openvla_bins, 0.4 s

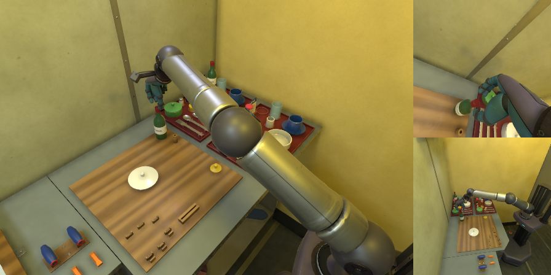R -179 -125 943, 0 74 67, -55 -56 62, 38, tips 15 20 124, 24 73 125, 7 73 125, -10 40 66, -21 39 60. Base. Camera 707, 1 -74 -67

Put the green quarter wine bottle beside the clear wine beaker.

128 141 139 128 128 128 65 128 134 128 128 122 127 128 121 128 128 128 128 128 128 128 128 128 128
